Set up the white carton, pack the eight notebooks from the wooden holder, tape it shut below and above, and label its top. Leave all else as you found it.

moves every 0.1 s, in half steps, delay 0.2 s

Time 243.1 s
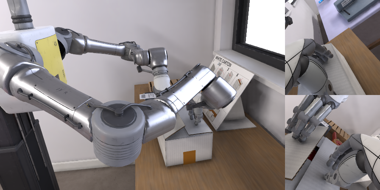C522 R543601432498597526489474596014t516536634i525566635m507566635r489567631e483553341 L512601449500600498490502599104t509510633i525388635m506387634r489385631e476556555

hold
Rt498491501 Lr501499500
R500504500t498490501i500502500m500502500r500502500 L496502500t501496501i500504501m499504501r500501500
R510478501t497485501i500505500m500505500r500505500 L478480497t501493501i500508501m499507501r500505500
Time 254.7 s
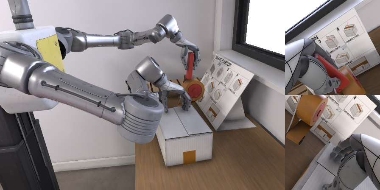C522 R527602463500600500598499521066t512513634i525595635m507594635r489597631e492559368 L552567505500600493400500503016t516466634i524433635m506434636r488443630e467539573

L479462489493560484500t501467486i498522491
L481460489493560484500t501467486r500501500
L481460489493558482500t501467486i498523491m500514494r500502499
L483460489493558482500t500467486i499523490
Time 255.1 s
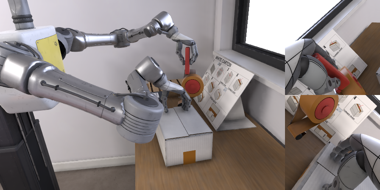C522 R527602463500600501598499521066t512513634i525595635m507594635r489597631e492559368 L548560503507599488411512544016t516466634i523433635m506434636r488443630e461536580

L483464489493558482500t500467486r500499500
L485464487493558482500t500467486r501500500
L487466485493558484500t500468486i496521491
L489468483495558484500t500469487i496520492r500501500
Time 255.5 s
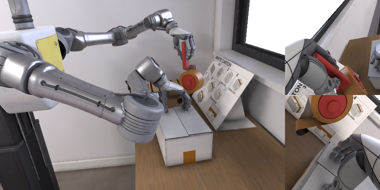C522 R527602463500600501598499521066t512513634i525595635m507594635r489597631e492559368 L545553500513597481439523575016t516466634i527434635m508434637r489443630e458534582

L491474485495546486500t500470488m498514493
L493484490496524492500t500470488i496520492
Lt500471488i496519492r500499500
Lt500471488
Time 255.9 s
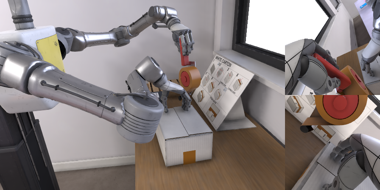C522 R527602463500600501598499521066t512512634i525595635m507594635r489597631e492559368 L544549497515595474468530590016t516466634i525433635m507434637r489444630e461535580

Lt500470488i497520492
L498492492498512498500t500468487i496521491m499514493r500501500
L495484484497536490500t500468487m499515493
L494474470497542488500t500468487i497522491
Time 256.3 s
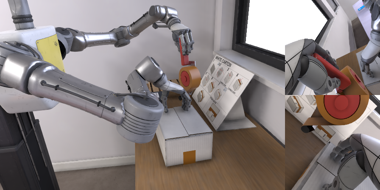C522 R527602463500600500598499521066t512512634i525595635m506594635r489597631e492559368 L544548497514595473470530591016t516466634i525433635m506434637r489443630e462535579

L495468450497528490500t500467486i498523490r500499500
L500468430498514494500t500467486e540488459
L505474416t500467486i496522491e541486455
L512482407500500498500t500468486i494520491r500501500
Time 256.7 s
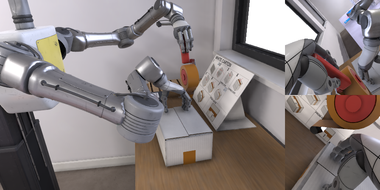C522 R527602463500600500598499521066t512512634i525595635m506594635r489597631e492559368 L544543486514594468493533594016t516466634i528434635m506434637r489443630e469534572

L516488401500500496500t500468487
L516490399t500469487
L514492399t500468487i498522491m500515492r500499500
L510492395t501463485
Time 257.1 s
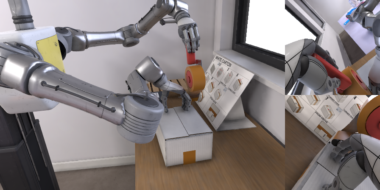C522 R527602463500600501598499521066t512512634i525595635m506594635r489597631e492560368 L547541468515594470494531595016t516468634i524435634m506435637r489444630e478532560

L503492394494498498500t502458482i498517493e532496438
L496496398t502460483i496517493r500502500
R496510498498498500500 L490494402496500500500t501463484i496517493
L486496401496500504500t501464485r500501500
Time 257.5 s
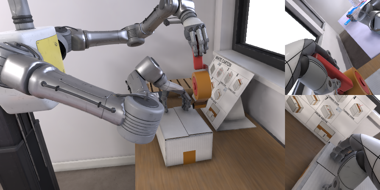C522 R527602463500600501598499521066t512512634i525595635m506594635r489597631e492559368 L548540447515594469494532595016t515468634i526436635m507435636r489444630e486530546

L482498401t501465486i497517493r500496501
R496510496 L478498399498498504500t501466486i497516493m499513494
L476498401498498504500t501466486r500498500
L476498407496500504500t501466487r500503499e514494435
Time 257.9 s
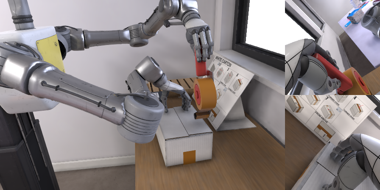C522 R527602463501600500598499521066t512512634i525595635m506594635r489597631e492559368 L545541426512594469493532594016t515468634i525436635m507435636r489442631e491529532

L477504415t501467487
L477514427496500504500t501467487
L474530437496498506500t501467487r500499500
L473552460496498506500t501467487r500498501
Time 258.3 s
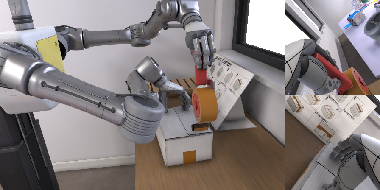C522 R527602463501600500598499521067t512512634i525595635m506594635r489597631e492559368 L540542407509594468492533594016t515468634i525436635m507435636r489444630e493528519

L471574486494500506500t501467487
L476566503494500506500t501467487r500501500
L486534507t501467487r500500499
Lt501467487r500499500
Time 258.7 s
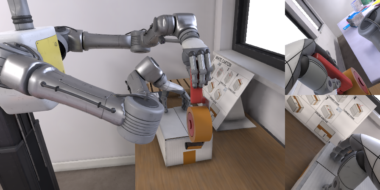C522 R527602463501600500598499521067t512511634i525595635m507594635r489597631e492559368 L535556402504594466489534593017t515468634i525436635m507435636r489443631e492538518

Lt501467487r500499500
L498496500t501467487r500501500
Lt501467487r500502499
Lt501467487
L498496504t501467487
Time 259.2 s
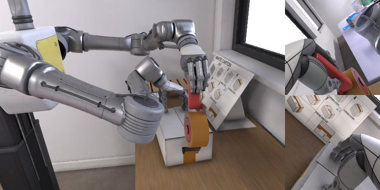C522 R527602463501600500598499521067t512511634i525595635m507594635r489597631e492559368 L534557402504594466489534593016t515468634i525436635m507435636r489444630e492539518

Lt501467487
Lt501467487
Lt502466487
Lt502467487
L498496504t502467487i497515494m499514493
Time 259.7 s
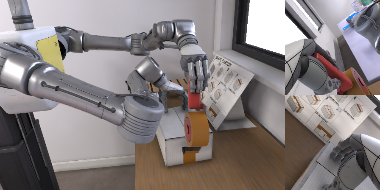C522 R527602463501600500598499521067t512511634i525595635m507594635r489597631e492559368 L534557402504594466489534593017t515468634i525436635m507435636r489444629e492539518

L497506514502496500500t502467487
L497518524508490502500t502467487
L498518528514490503500t502466486i498516493
L498510526518492505500t502466486
L497502520524496505500t502466486
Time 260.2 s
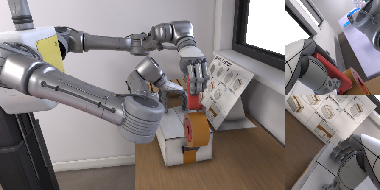C522 R527602463501600500598499521067t512511634i525595635m507594635r489597631e492559368 L535560407504596471484529594016t515468634i524436635m508435636r489444629e492539521

L497498518528498504500t502464486m498513494e509446481
L497496518530498506500t503462484i499516494r500501500
L497496518528498506500t503461483
L495496512518500503500t503462484i498515494
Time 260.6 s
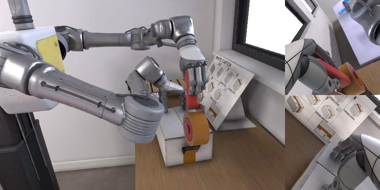C522 R527602463501600500598499521067t512511634i525595635m507594635r489597631e492559368 L534562411501599489481511598016t515469635i524437634m506436634r489445629e493530519

L496496506510500501500t502465485r500499501
Lt501467486r500498501
Lt501468487r500498501
Lt501468487r500498501
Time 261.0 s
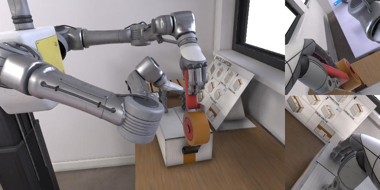C522 R527602462501600500598499521067t512511634i525595635m507594635r489597631e492559368 L534562412500600496481504598017t516467634i524435635m506434636r489444630e493527517

L496498502508500502500t501467486r500499500
L496498502510500501500t501467486
L496498502510500501500t501467486
Lt501466485i498519492m500515493r500502499
Lt501465485i498520492m500516493
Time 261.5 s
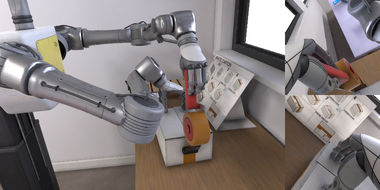C522 R527602462501600500598499521067t512511634i525595635m507594635r489597631e492559368 L534562412500600498481502598017t516467634i524434635m506434636r489443630e493526516

Lt501465485r500502499
L498494504t501464484i498521492r500501500
L498482506t501464484i498520492
L497466510504500502500t501464485r500499500
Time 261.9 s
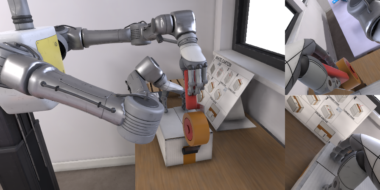C522 R527602462501600500598499521067t512511634i525595635m507594635r489597631e492559368 L534562412499600498481502598017t516467634i524434635m507434636r489445629e493526516

L493460518500500500500t501465485r500498501
L492462527496502498500t501465485r500499501
L492470537490502499500t501466485i497519492r500501500
L493476545486498499500t501466486r500499500
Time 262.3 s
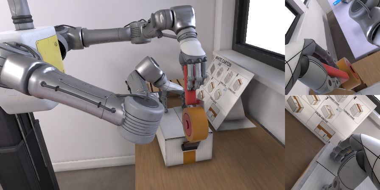C522 R527602462501600500598499521067t512511634i525595635m507594635r489597631e492559368 L533555415500600494482506598017t516467634i526434635m507433636r489443630e493524520

L491484551484498497500t501466486i497519493
L491490555480500497500t501466486r500499500
L493496557478502497500t501467486i496518493r500502499
L495500556478504497500t501467486
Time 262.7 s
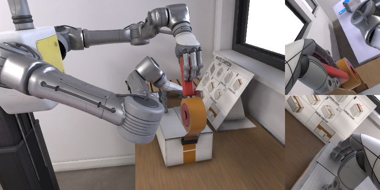C522 R527602462501600500598499521067t512511634i525595635m507594635r489597631e492559368 L532552422503598481481519596017t516467634i526435635m507433636r489443630e490531534

L495504554478506497500t501467486
L495506554478508497500t501467486
L495508552478506497500t501467486m499515493e467546550
L495510552478502497500t501467486e465544548
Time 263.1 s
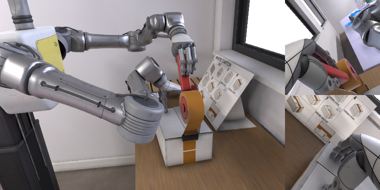C522 R527602463501600500598499522067t512511634i525595635m507594635r489597631e492559368 L531552432504593463485537592016t516467634i524435635m507434636r489445629e484542547

L493510551482500499500t501467486r500499500e467536544
L493510549488500501500t501466486
L493508549492500500500t501466486r500500501
R492506498500500502500 L493508545494500500500t501466486
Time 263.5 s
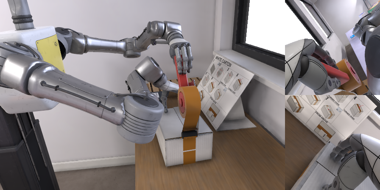C522 R527602463501600500598499522067t512511634i525595635m507594635r489597631e492559368 L530554442505586449487551585016t516467634i524435635m507434635r489444629e476550558

R470486494498502506500e504488498 L494504534t501466486r500501500
R443464487499506512500 L495502522500500500500t501466486r500497501
R425460481497508522500t500498500 L495500516t501466486
R412472477494510530500i500501500 L493502516t501466486r500498500
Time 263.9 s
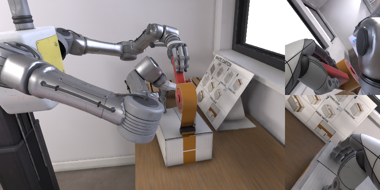C522 R523601462498600500598502520072t512508634i525595635m506596635r489597631e493558367 L530555451506583445487556582016t516467634i524435635m507434635r489445630e471554563

R412482473492510535500e506480498 L494502532t501466486r500501499
R420486467492510535500e513444481 L493502551t501467486r500502499
R447490447494508524500e507432451 L492502561500500500500t501466486r500502499
R473492426e489452427 L490504563t501466486
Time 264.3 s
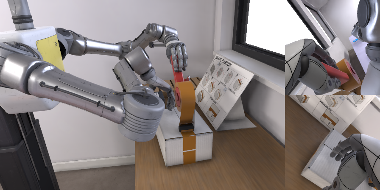C522 R505596457478597498597522513074t511506634i525596635m506596635r489597631e494553366 L529556457506583444487556582016t516467634i524435635m507434635r489442630e467554568

R494496406498500506500e470474408 L490504559500502502500t501466486r500501500
R508498399500500502500 L491502557500502502500t501466486
R525500414500500496500m500501500 L492504559t501466485r500501500
R540500437501500490500 L492504561500500500500t501466485r500499500
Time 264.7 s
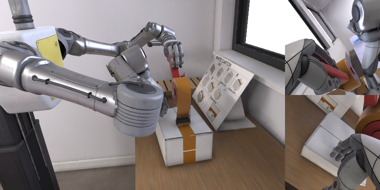C522 R500594441470595497595530510074t511506634i525596635m506596635r489597631e488546348 L527557470506582442488558581016t516467634i524435635m507434635r489444630e460556575

R562500470501500480500 L492504563498500500500t501466486
R580502495502500472500e492524497 L492506563t501466485
R587504509504500466500 L492506563498500500500t501466485r500501500
R583510509504500468500 L492506563t501466485
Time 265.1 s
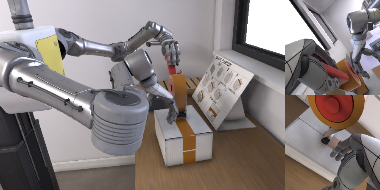C522 R511595430480598498597520510074t511506634i525596635m506596635r489597631e484546340 L526557483506580440488560579016t516467634i524435635m507434635r489444630e453558580

R564518506503500476500 L490506559498502502500t501466485e475498518
R542528505501500486500 L490504559498502502500t501466485r500499500
R524538503 L492504561498500500500t501465485
R514540501 L491506557t501465485
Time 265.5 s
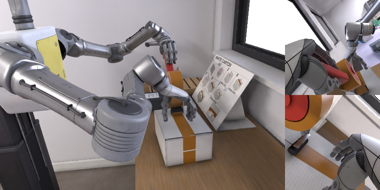C522 R528598432498600500599502511074t511506634i525596635m506597635r489597631e483551342 L525559496506578438488562577016t516467634i524435635m507434635r489445630e446559585

R504526502 L494504534t501465485r500501500
L497500510t501465485
Lt501465485
Lt501465485r500499500
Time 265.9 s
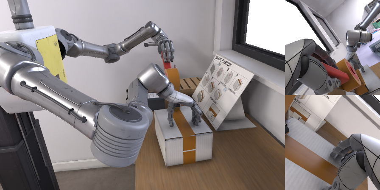C522 R531603432501600500599499511073t511506634i525596635m506595635r489597631e483554342 L523559505507577436488564576016t516467634i524435635m507434635r489444630e442560587

Rm501503501 L500502500500500502500t501466485
L497502514496500500500t501466485
Ri500501500m501504501 L496504530490500499500t501465485r500501500
L496502536484500497500t501465485
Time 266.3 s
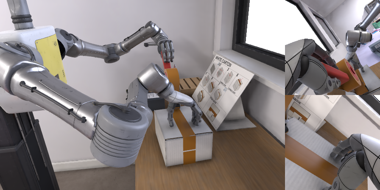C522 R531603432501600500599499511073t511506634i525595635m506594635r489597631e483554343 L523560506507576436488565575016t516467634i524435635m507434635r489444630e441561587

Rm501505501 L494502532480500497500t501465485
L492502531478498497500t501466485r500499500
Ri500502500 L490502531480494499500t500467486m498516493
Rt500500501m501506502 L488502533482492499500t500468486i498519492m498517492e468520506
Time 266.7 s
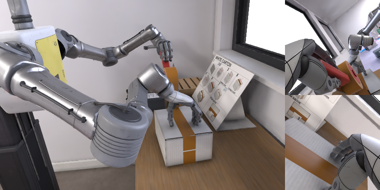C522 R531603432501600500599499510073t511506634i525595635m506594635r489597631e483554343 L522560513509567427489574567016t516466634i524434635m507433636r489445630e436567586

L486506533484492501500t500466486i498520492r500501500
L490516529486494501500t500466485i498520491
Ri500499500m501507501 L495522520488496501500t500466485
L499516510t500466486i497520492r500499500
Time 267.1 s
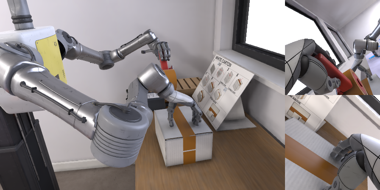C522 R531602432501600500599499510074t511506634i525597635m506594635r489597631e483554343 L520562520513559420486581557016t516466634i525434635m506434636r489444630e429571588

Lt500466486
Rm501508501 L500498496498500500500t500466486
L500496496t500466486r500501500
Rt500500499 L500496496496500500500t500466486i498520491
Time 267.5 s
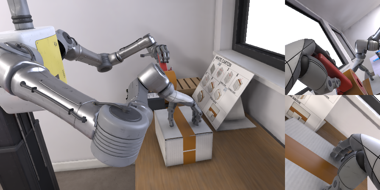C522 R531602432501600500599499510074t511506634i525596635m506595635r489597631e483554343 L520565522514556418485583554016t516466634i524434635m506434636r489444630e428573587

Rm501508501 L503500486488500497500t500467486
L504506474482500495500t499467486r500499500
Rm501508501 L506506466486500497500t499466486
L504502468490498499500t499466485
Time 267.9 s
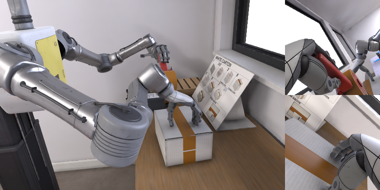C522 R531603432501600500599499510074t511506634i525596635m507595635r489597631e483554343 L520565520514552416485585550016t516466634i524434635m506434636r489445630e429577584

Rm501509501 L503500480482496499500t499466485i499521491r500501500
L499506490476494499500t499466485
L500514496478494499500t499465485i498519492e492548464
Rt500500501 L502520494484496501500t500462485i496516494r500499500e494544464
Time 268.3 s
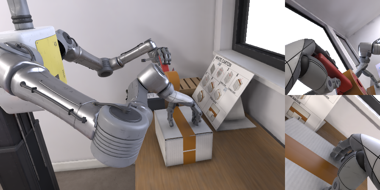C522 R531603432501600500599499510074t511506633i525596635m507596635r489597631e483554343 L521566515516544412485590542016t516467634i526436635m506434636r489444630e428583580

L501526490490496503500t500462484i496514494e496536470
Rt500501501 L501526486494496502500t500461484i496515494e497526478
L501516488t500461484r500502500e499520482
L499504490t500461484m500515492e501516484
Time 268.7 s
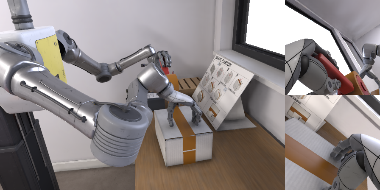C522 R531603433501600500599499511075t511505634i525596635m507597635r489597631e483554343 L522571515519540410482591537017t515469634i526437634m506435636r489444630e426588577

L500498492490500501500t500460483i497516493r500501500e503514486
Rm501506501 Lt500460483r500496501e503514486
L500498492490500499500t500460483
Rt500501500 Lt501460483i498517493m499516491r500498500
